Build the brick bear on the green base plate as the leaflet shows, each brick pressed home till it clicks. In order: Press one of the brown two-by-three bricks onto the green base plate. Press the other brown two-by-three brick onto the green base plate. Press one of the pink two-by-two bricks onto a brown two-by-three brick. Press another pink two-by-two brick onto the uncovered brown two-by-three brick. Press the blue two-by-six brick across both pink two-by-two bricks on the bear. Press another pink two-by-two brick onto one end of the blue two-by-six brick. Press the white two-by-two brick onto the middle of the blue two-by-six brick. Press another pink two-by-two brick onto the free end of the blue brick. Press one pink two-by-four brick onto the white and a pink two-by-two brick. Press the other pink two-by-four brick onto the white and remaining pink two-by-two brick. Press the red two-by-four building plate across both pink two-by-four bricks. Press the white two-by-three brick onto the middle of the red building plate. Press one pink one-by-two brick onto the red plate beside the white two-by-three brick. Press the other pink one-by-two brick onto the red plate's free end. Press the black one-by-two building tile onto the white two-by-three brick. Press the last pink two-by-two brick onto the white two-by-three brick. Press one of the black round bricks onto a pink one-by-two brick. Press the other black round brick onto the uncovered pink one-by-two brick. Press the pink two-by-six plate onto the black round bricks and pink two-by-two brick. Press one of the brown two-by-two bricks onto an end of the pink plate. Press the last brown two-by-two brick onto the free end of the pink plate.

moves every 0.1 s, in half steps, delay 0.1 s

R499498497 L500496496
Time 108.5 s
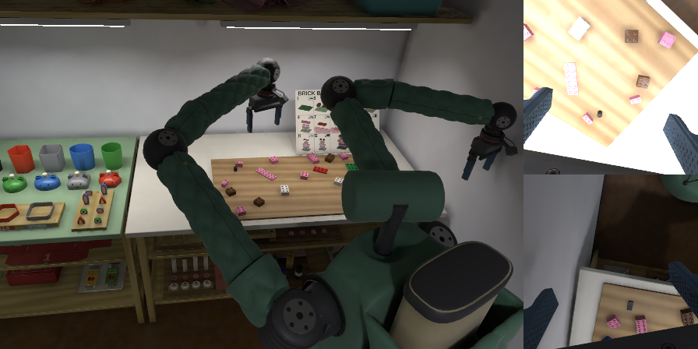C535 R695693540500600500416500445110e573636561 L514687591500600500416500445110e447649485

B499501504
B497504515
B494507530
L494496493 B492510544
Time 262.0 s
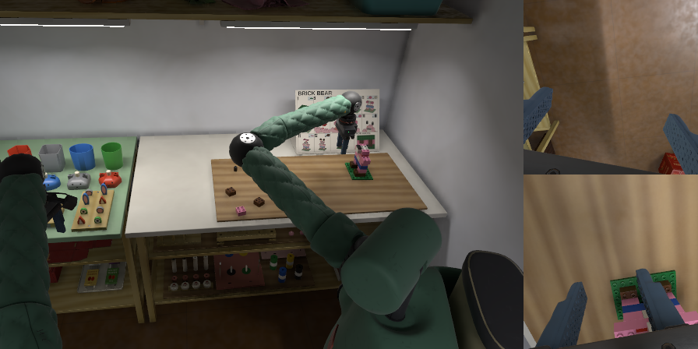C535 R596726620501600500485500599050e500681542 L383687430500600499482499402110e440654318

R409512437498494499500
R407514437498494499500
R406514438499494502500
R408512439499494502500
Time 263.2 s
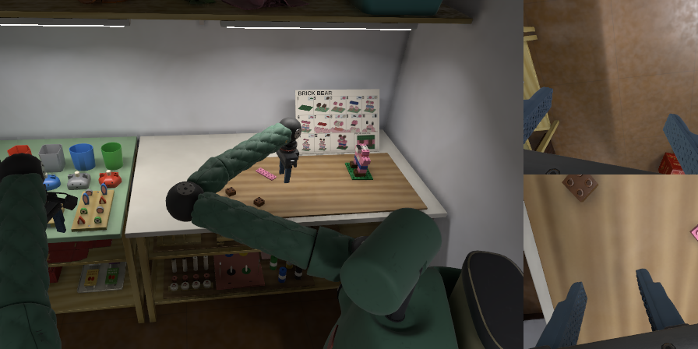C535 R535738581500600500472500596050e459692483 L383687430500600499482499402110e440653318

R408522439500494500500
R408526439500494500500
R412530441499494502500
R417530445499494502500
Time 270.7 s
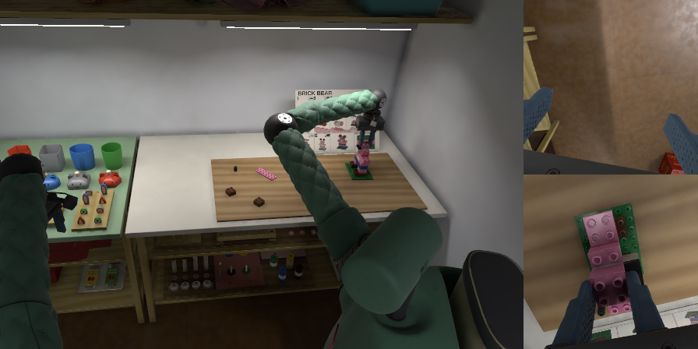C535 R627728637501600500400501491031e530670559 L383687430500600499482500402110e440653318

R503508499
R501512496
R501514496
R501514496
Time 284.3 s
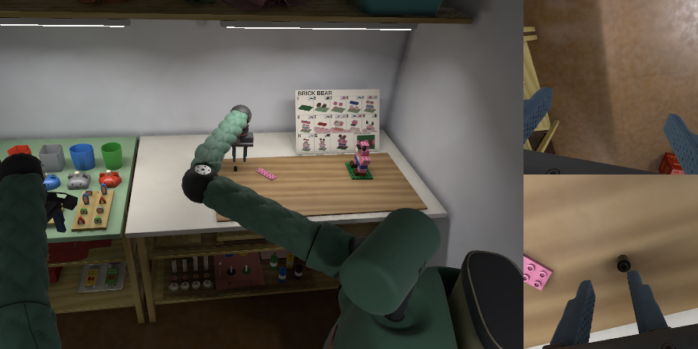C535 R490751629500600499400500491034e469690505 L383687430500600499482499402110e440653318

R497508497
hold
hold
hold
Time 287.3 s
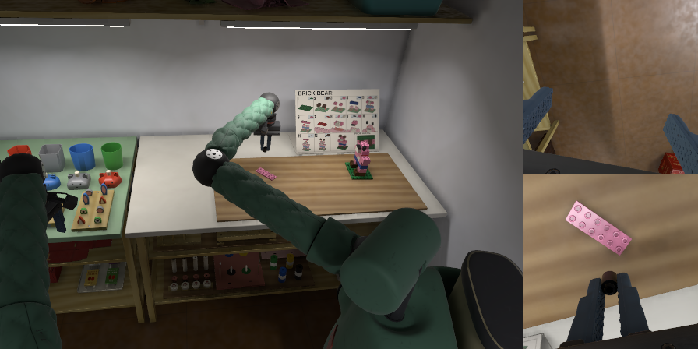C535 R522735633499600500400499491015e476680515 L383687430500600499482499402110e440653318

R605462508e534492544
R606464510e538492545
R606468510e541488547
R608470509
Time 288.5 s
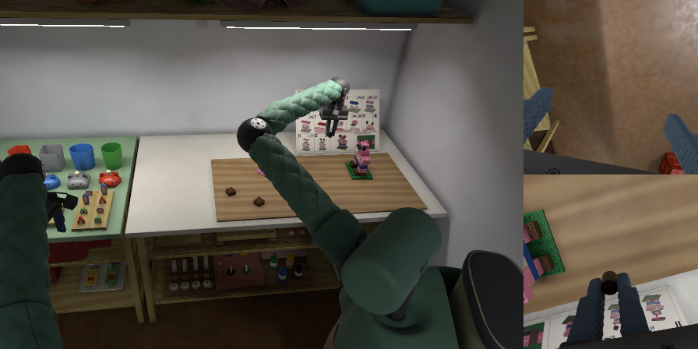C535 R591719641499600500400499491015e508668545 L384687430500600499482500402110e440653318

R610486510e565500541
R608490509e570498541
R604494510
R583506508
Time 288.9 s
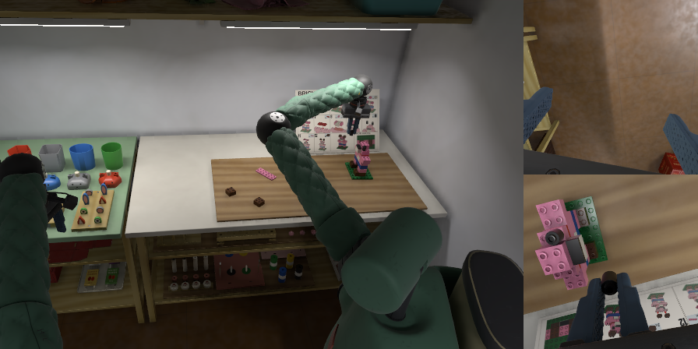C535 R614717643499600500400499491015e524666554 L384687430500600499482500402110e440653318

R561514503
R530520499
R512520498
R501510498
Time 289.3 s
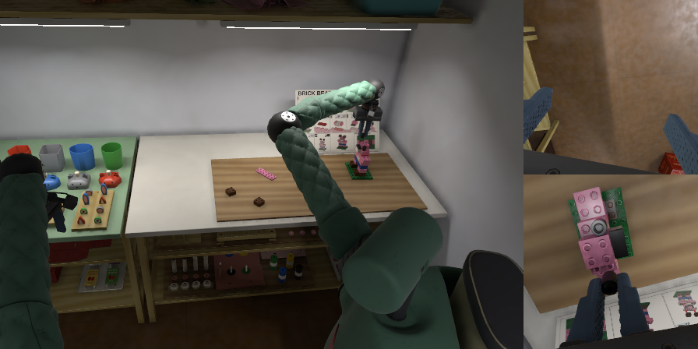C535 R624721644500600500400500491015e533668560 L383687430500600499482499402110e440653318

hold
hold
R503504499
R502512501501500498500
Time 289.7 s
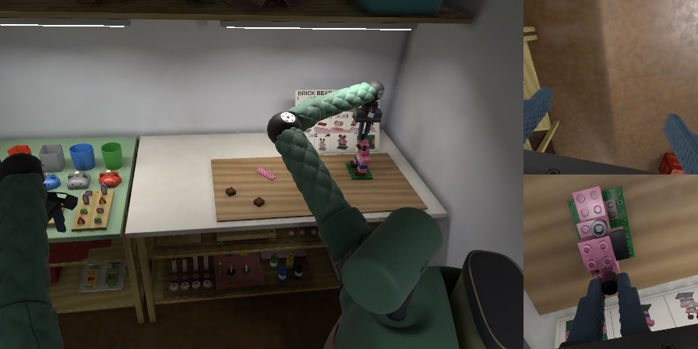C535 R625722644500600500400500491015e533669560 L383687430500600499482499402110e440653318

R500518500
R499518497
R501514496
R503512497
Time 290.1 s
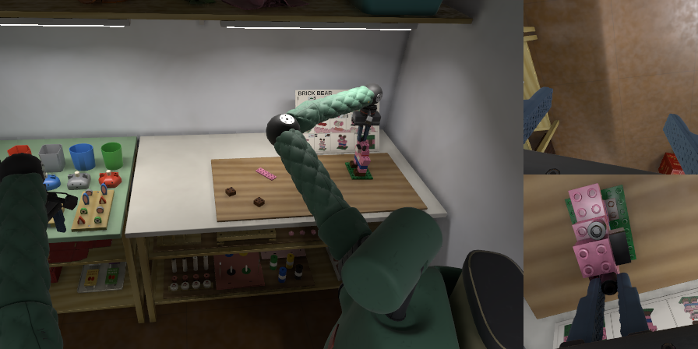C535 R624727645501600500400501491015e532671560 L383687430500600499482499402110e440653318

R503510499
R501506498
hold
hold
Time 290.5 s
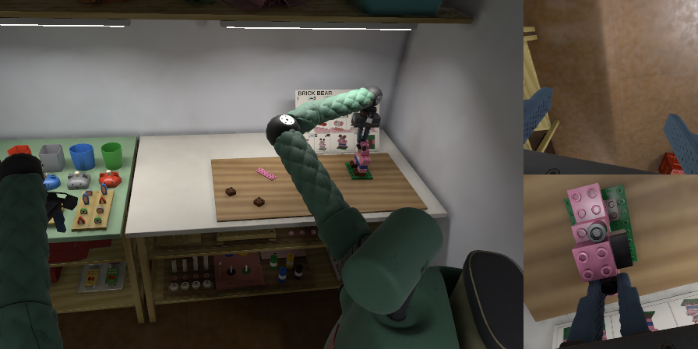C535 R624728645501600500400501491015e532672560 L383687430500600500482500402110e440653318

R501500498
R501496498
R501494498
hold
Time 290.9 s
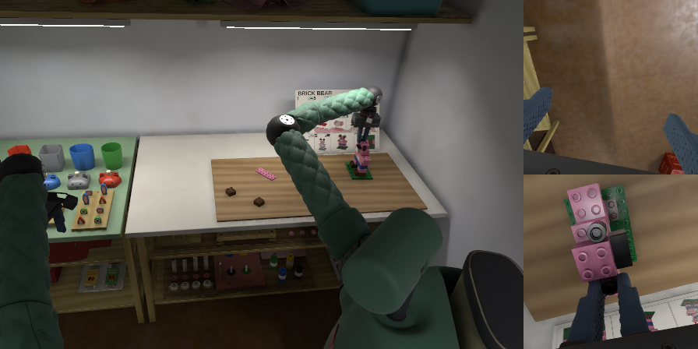C535 R624728645501600500400501491015e532672560 L383687430500600499482499402110e440653318

R501496498
R501500498
R501502498499500502500
R501502496
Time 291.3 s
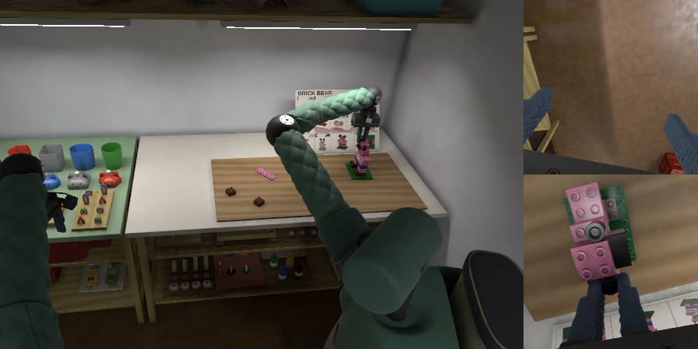C535 R624728645501600500400501491015e532672560 L383687430500600499482500402110e440653318

R501504496
hold
hold
hold
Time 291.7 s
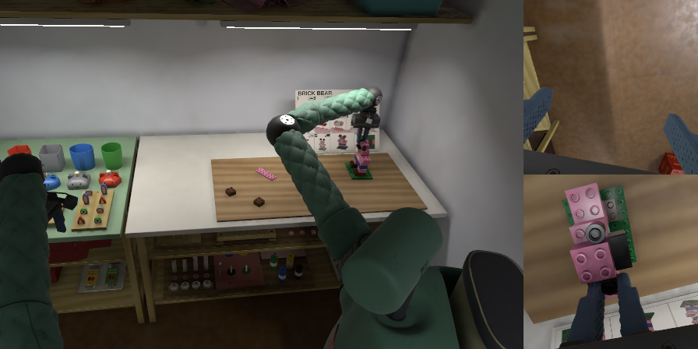C535 R624729645500600500400500491015e532672560 L383687430500600499482499402110e440653318

R501500498
R501502498
R501506498
R501506498
hold
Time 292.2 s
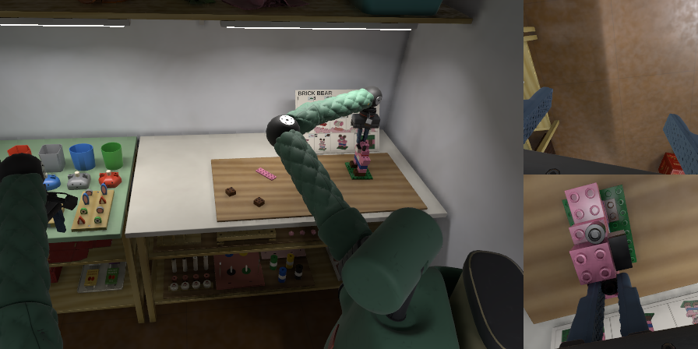C535 R624729645500600500400500491015e532672560 L383687430500600500482500402110e440653318

hold
R503502499
R503498499500500500510
hold
hold
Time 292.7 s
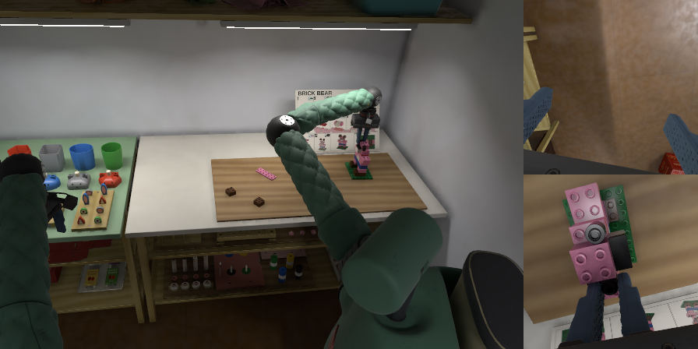C535 R624729645501600500400501491025e532672560 L383687430500600499482499402110e440653318

R501494496
R501490496
R501478496e499492497
R499466497502500501525
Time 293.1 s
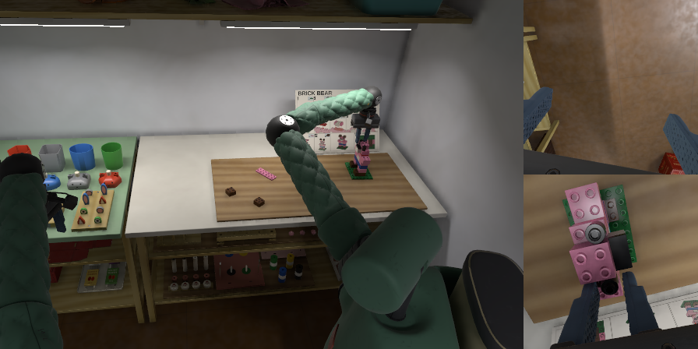C535 R624729645501600500400501491025e532672560 L383687430500600499482499402110e440653318

R491454496502498501500
R478452491500494500500
R450462486500488500500
R423480482500484500500
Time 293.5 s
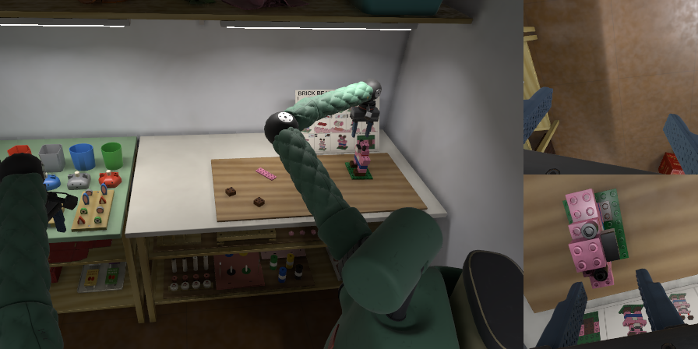C535 R620720644500600500401500488050e530668558 L383687430500600499482499402110e440653318

R405494479500482500500
R399506477499480502500e424500454
R400514475497480501500e426504453
R402518476498480499500e427510451
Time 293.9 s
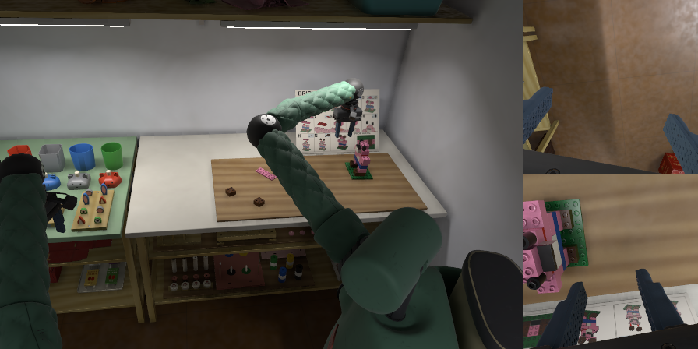C535 R600720640500600500403500474050e516666550 L383687430500600499482499402110e440653318

R401522477500480500500e428514449
R403522478500480500500e433516452
R401526477500480500500
R402528476499480502500
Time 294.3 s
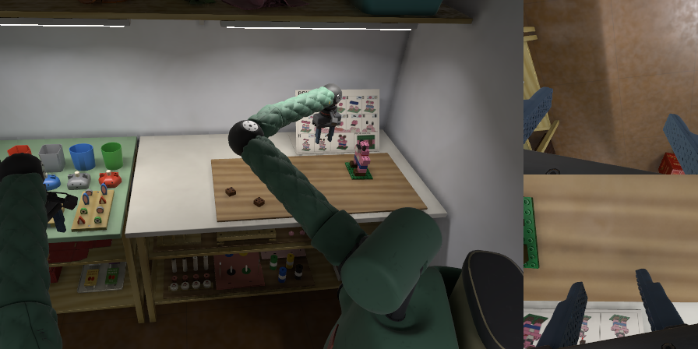C535 R578726635501600500408501460050e502667539 L383687430500600499482499402110e440653318

R402530476499480502500
R403532478500480500500
R405534479500480500500e447522449
R407536480500480500500e453520451
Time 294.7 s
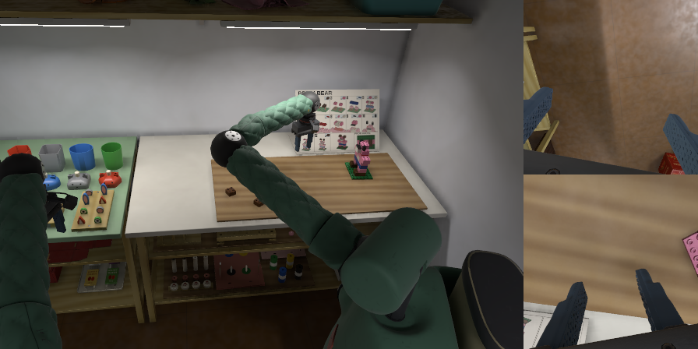C535 R557733630501600500415500447050e489671528 L383687430500600499482499402110e440653318

R408536478499480502500
R409538479499480502500
R411542479502480501500
R415544481502482501500
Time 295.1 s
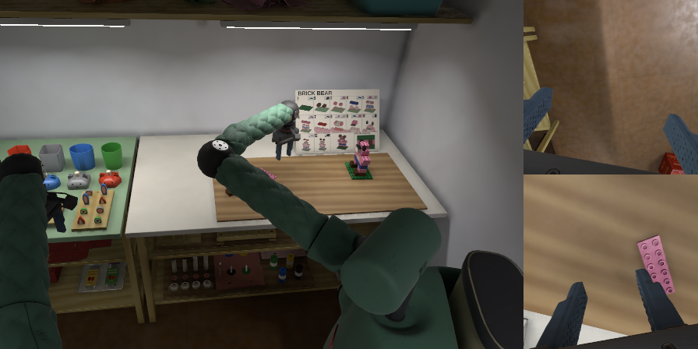C535 R537742626500600500424500435050e480674517 L383687430500600499482499402110e440653318

R431542483500484500500e472528467
R450538486500486500500e480526479
R473528491499492502500
R489520496
